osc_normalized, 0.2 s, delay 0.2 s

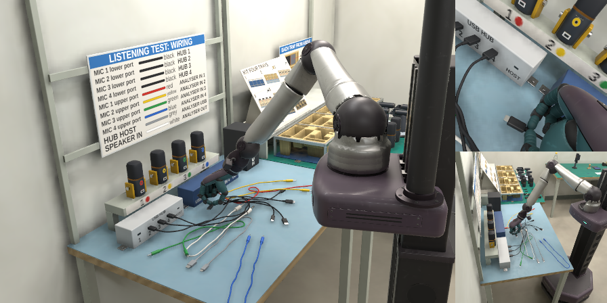R 513 -247 28, 2 18 -98, 99 -11 0, 0, tips 18 37 107, 19 52 108, 7 43 65, -10 41 58, -21 41 52. Base. Camera 72 1037 729, 26 -90 -35, -96 -27 -4

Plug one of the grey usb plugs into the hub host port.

[0.000, 0.000, 0.000, 0.000, 0.000, 0.000, 1.00, 0.000, 0.000, 0.000, 0.000, 0.000, 0.000, 0.000, 0.000, 0.000, 0.000, 0.000, 0.000, 0.000, 0.000, 0.000, 0.000, 0.000, 0.000]
